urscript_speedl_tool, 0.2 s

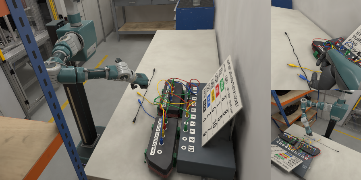R -40 653 1009, -10 94 34, 92 -4 40, 12, tips 17 28 107, 18 66 108, 6 43 74, -10 40 66, -21 39 60. Base. Camera 788, -5 55 83, 100 10 0

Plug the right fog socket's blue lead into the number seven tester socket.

speedl(in_tool([-0.004, -0.015, 0.209, -0.01, 0.47, 0.35]), a=5)
rq_move(223)
set_thumb([0.000, 0.000, 0.000])
set_index([0.000, 0.000, 0.000])
set_middle([0.000, 0.000, 0.000])
set_ring([0.000, 0.000, 0.000])
set_little([0.000, 0.000, 0.000])
set_base([0.000, 0.000, 0.00])
